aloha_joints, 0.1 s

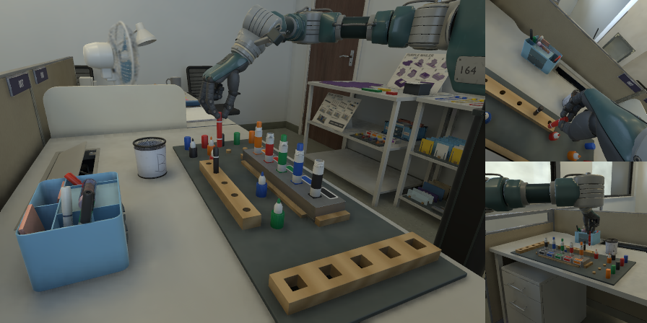R joints 92 59 -95 100 -117 59 -132, 616 -245 162, 1 0 -100, 100 0 1, 4, tips 17 40 124, 22 59 123, 4 59 121, -10 40 66, -21 39 59. Torso joints 622. Base. Camera 840 393 304, -38 -85 -36, -92 40 3
[1.605, 1.038, -1.656, 1.739, -2.037, 1.035, -2.297, 0.04, 0.017, 0.040, 0.124, 0.022, 0.059, 0.123, 0.004, 0.059, 0.121, -0.010, 0.040, 0.066, -0.021, 0.039, 0.059, 0.622, 0.000, 0.000, 0.000]

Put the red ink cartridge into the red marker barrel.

[1.641, 1.102, -1.634, 1.911, -2.047, 1.129, -2.215, 0.00, 0.016, 0.051, 0.120, 0.022, 0.055, 0.121, 0.004, 0.054, 0.119, -0.010, 0.040, 0.065, -0.021, 0.039, 0.059, 0.622, 0.000, 0.000, 0.000]
